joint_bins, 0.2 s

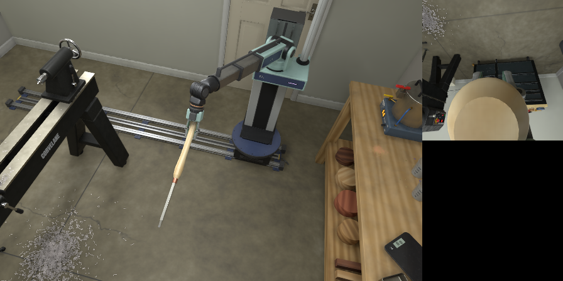R joints 24 100 164 164 12 -72 -23, 874 -322 230, 52 -1 -86, 3 100 0, 30. Torso joints 694. Base. Camera 1781 -23 1381, -61 -13 -78, -27 96 5

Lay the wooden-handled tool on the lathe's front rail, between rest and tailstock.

128 128 128 128 128 128 128 54 128 129 98 126
